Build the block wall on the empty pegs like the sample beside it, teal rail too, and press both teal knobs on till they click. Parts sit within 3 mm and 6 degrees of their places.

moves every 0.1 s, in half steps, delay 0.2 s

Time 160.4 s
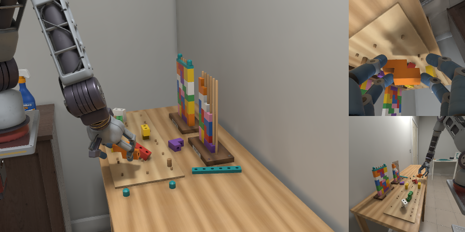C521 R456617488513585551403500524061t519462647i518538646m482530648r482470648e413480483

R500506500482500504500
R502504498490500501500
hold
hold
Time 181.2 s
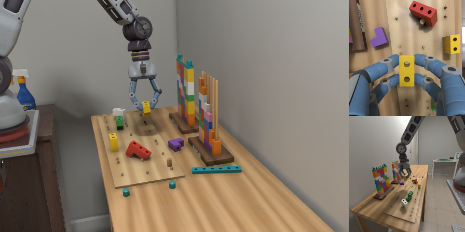C521 R475601546506597478401504490018t519484646i518517646m482516646r482483646e409471538

R530458480515570490500
R530462480515570492500
R528466482513572494500
R530470480514572496500
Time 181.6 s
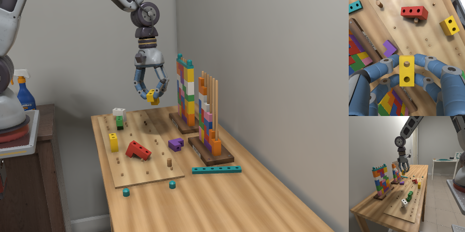C521 R481590542504599487410509543018t519484646i518517646m482516646r482483646e407470533

R530472480514572496500
R530472480514570496500
R530474480512570498500
R532476480512572500500
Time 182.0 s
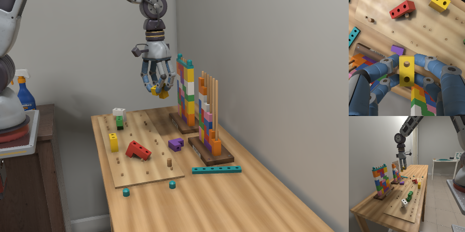C521 R487585538502600495442505582018t519484646i518517646m482516646r482483646e408470529

R532478480512572502500
R530478480513572504500
R532478480511572505500
R531478478511572507500
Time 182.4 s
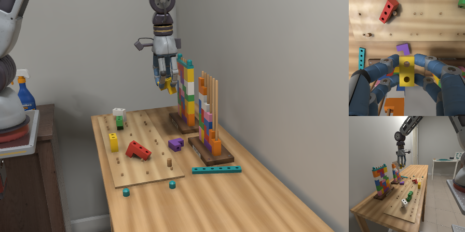C521 R493580535499600503489497599018t519484646i518517646m482516646r482483646e411471526

R532478480509572509500
R533478477509572511500
R534478479509570511500
R535476475509570511500
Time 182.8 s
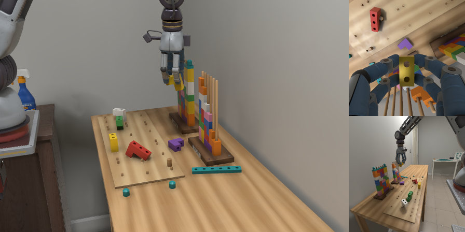C521 R500576531496599511539492592018t519484646i518517646m482516646r482483646e415474523

R535476477510570513500
R539474475508572515500
R539472473508572517500
R546470470508568517500
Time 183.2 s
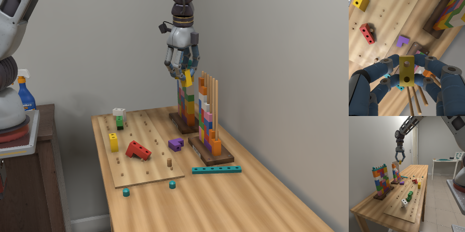C521 R506571527495598518574492567018t519484646i518517646m482516646r482483646e421477519

R552464465506562515500
R565456459504544512500
R576450452503522506500
R573464454
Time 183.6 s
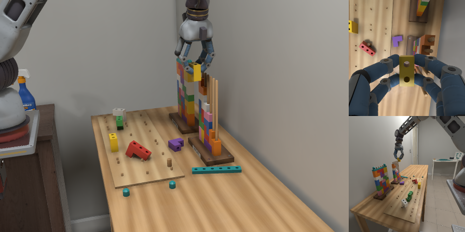C521 R516564520493597524595499531018t519484646i518517646m482516646r482483646e429483514

R552492467
R528512482500500500500
hold
hold
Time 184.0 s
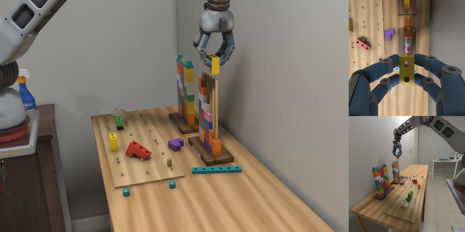C521 R528561513493596525596500528018t519484646i518517646m482516646r482483646e439493510

R500500500
hold
R500502500
R500506502500498500500
R502512502502496498500
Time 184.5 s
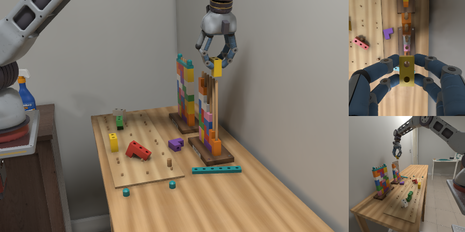C521 R528561513493597525596500528018t519484646i518517646m482516646r482483646e439493510

R502516502
R500516500
R500514500
R500514500
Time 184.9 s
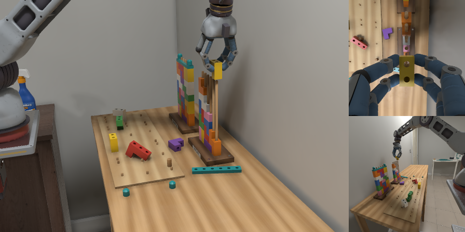C521 R528564513494596526596498529018t519484646i518517646m482516646r482483646e439493510

R500520500
R500528500
R500532500
R500536500
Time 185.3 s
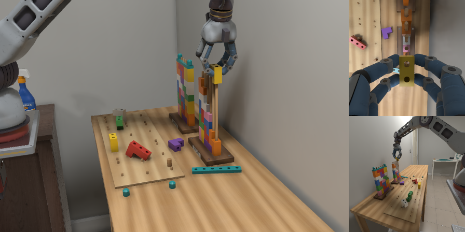C521 R528568513494596526596498529018t519484646i518517646m482516646r482483646e439494510

R500554500
R502574500
R502586500
R500584500
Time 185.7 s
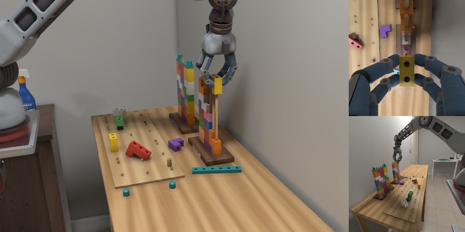C521 R528579513494596526596498529018t519484646i518517646m482516646r482483646e441496510

R500564500
R500542500
R500522500
R500514500
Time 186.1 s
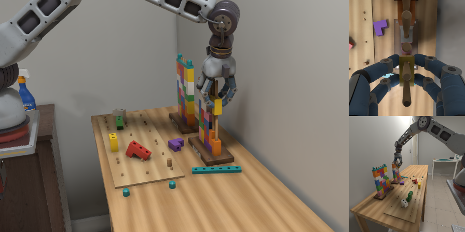C521 R528592513493596526596499529018t519484646i518517646m482516646r482483646e444500509

hold
hold
R500500500
hold
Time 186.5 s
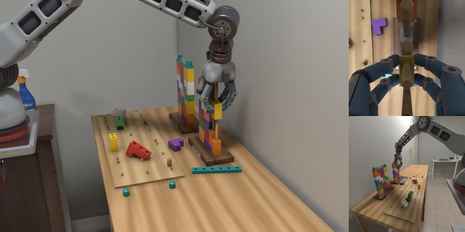C521 R528594513494596526596498529018t519484646i518517646m482516646r482482646e444500509

hold
Rt500506498i500491497m500492497r500508498
Rt500501500i500499500m500499500r500501500
Rt500499500i500501500m500501500r500499500
hold
Rt500499500i500500499m500501500r500499500
Ri500501500
Rt500495500i500505500m500505500r500495500
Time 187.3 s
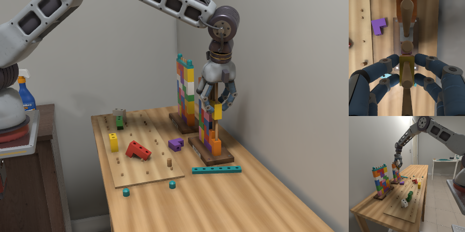C521 R528594513494596526596498529022t519482647i518519647m482518646r482481646e444500509

Rt500491500i500508500m500508500r500492500
Rt500491500i500509500m500509500r500491500
Ri500506500r500495500
hold
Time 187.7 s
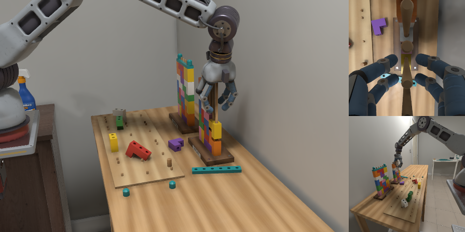C521 R528594513494596526596498529034t519475647i518525647m482524646r482475646e444500509

hold
Rm500501500
R500498500
R500486500
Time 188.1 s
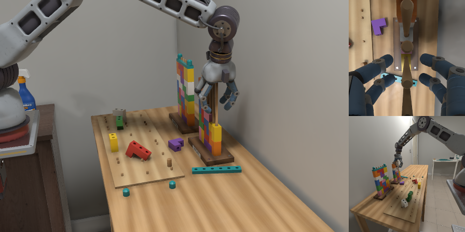C521 R528594513494596526596498529042t519471647i518529647m482529647r482472647e444500509

R500466500
R500436500
R500408500
R498390502
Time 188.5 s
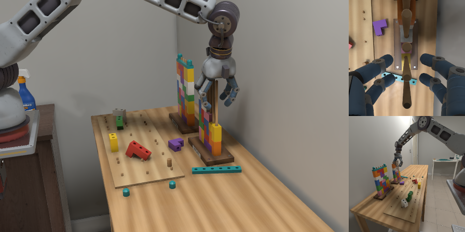C521 R528585513494596526596498529042t519471647i518529647m482529647r482472647e443498509

R493384505
R478394517500490500500
R456408532499474494500
R436442549496458488500
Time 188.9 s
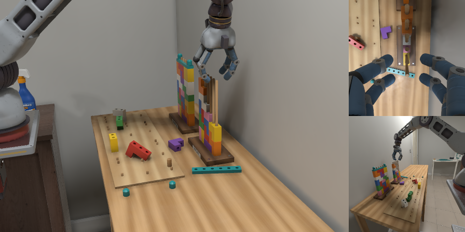C521 R526565514494596526595498531042t519471647i518529647m482529647r482472647e438492511

R421482559496444484500
R419522563494434485500
R425540558494430485500
R430548553494430485500
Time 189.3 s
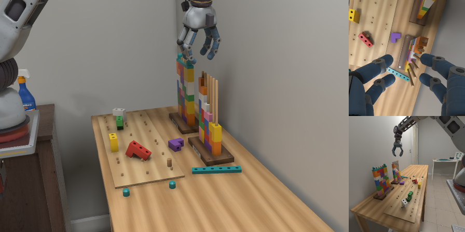C521 R510561526495598520573490567042t519471647i518529647m482529647r482472647e423479517

R436550547494430487500
R437548546494430487500
R441548546494430489500
R441546544494428489500
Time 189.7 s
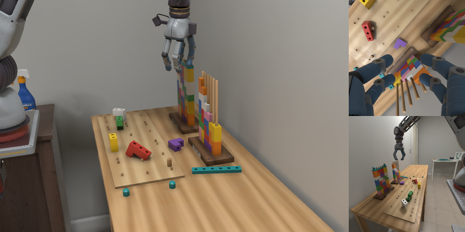C521 R499570535496599514538488592042t519471647i518529647m482529647r482472647e414473523

R443546544493428491500
R443544542493430491500
R445544543493430493500
R443544542493428495500
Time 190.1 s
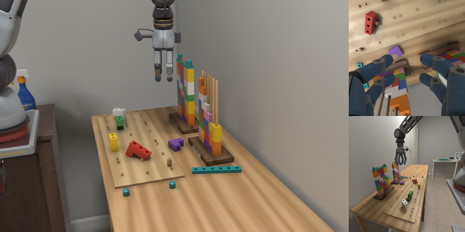C521 R487579543497600508489492599042t519471647i518529647m482529647r482472647e407469527

R443546544491428495500
R441546544491428495500
R441546546492430497500
R439548546492430499500
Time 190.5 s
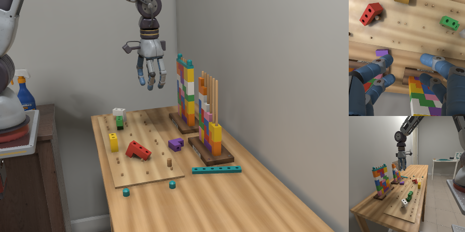C521 R476588552499600501442498582042t519471647i518529647m482529647r482472647e404468532

R439548546492430501500
R436550549492428501500
R432554551492428501500
R426558554490430503500
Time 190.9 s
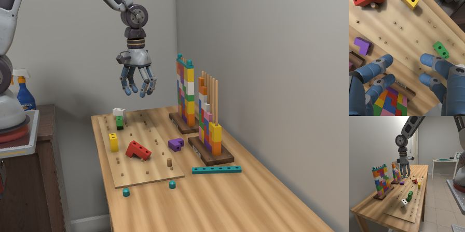C521 R462599562500600494408502538042t519471647i518529647m482529647r482472647e402468538

R425560556491432505500
R432554551493442505500
R447542539494458503500
R467526524498476502500
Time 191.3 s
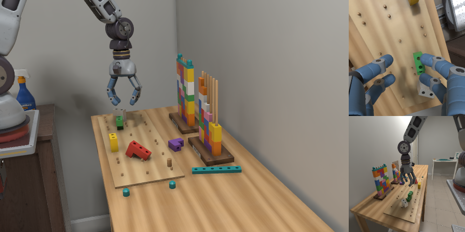C521 R449609571501599489400501499042t519471647i518529647m482529647r482472647e402470548

R485512512
R496504503
R500500500500500500500
hold
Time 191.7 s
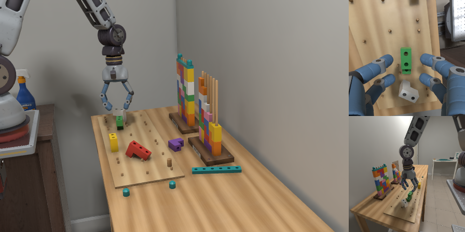C521 R445612574501599488401500488042t519471647i518529647m482529647r482472647e402471551

hold
R502514498t500502500i500498500m500498500r500502500
R501532494t500503499i500496499m500497499r500503499
R501552492t500507498i500491498m500491498r500509498
R501556492t500501500i500499500m500499500r500500501
R501546496t500503499i500495499m500495499r500504499
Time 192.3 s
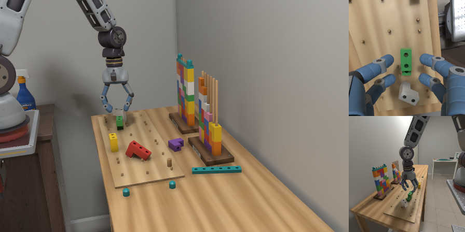C521 R445616574501599488401500488037t519474646i518527646m482527646r482474646e406474553

R499528496t500498501i500503501m500503501r500497501
R500512498i500502501m500502501
hold
hold
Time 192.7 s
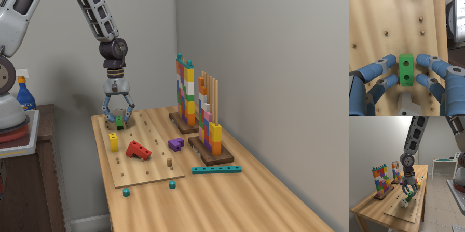C521 R445625573501599488401500488033t519475646i518524646m482524646r482476646e410477556

hold
Rt500503500i500496500m500497500r500503500
Rt500505500i500495500m500495500r500505500
Rt500505500i500495500m500495500r500505500
Rt500505500i500495500m500495500r500505500
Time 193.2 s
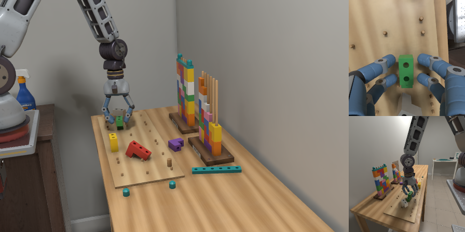C521 R445625573501599488401500488028t519478647i518522647m482522647r482477647e410477556

Rt500505500i500495500m500495500r500505500
Rt500505500i500495500m500495500r500505500
Rt500501500i500499500m500495500r500505500
Rt500503499i500495498m500496499r500504499
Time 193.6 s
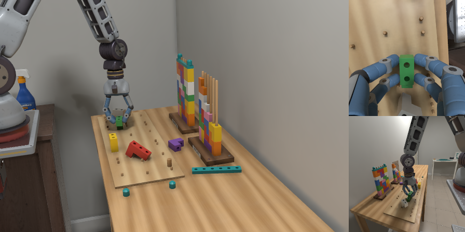C521 R445625573501599488401500488020t519482647i518519647m482518647r482481647e410477556

Rt500507497i500488495m500490496r500510496
Rt500512495i500482493m500484493r500516493
R500488500t500512495m500484493r500517493
R500466500
R511440492502506500500r500516494
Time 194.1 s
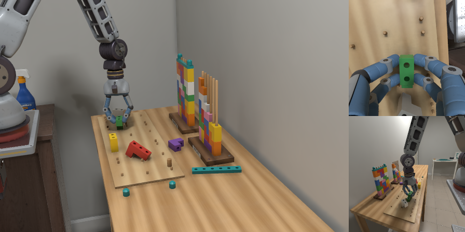C521 R445624573501599488401500488018t519483646i518517646m482517646r482483646e410477556

R530420480502516498500
R546414468504534497500
R554424463503552496500
R558440462505566495500
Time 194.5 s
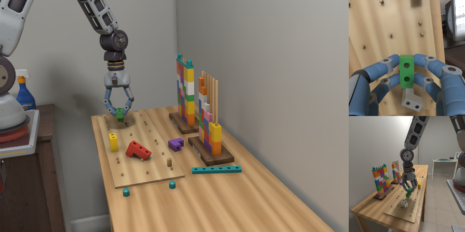C521 R449612570502599489400501495018t519483646i518517646m482517646r482483646e403470547

R558450462505570495500
R556456462505570495500
R552460465505570495500
R550464465506570497500
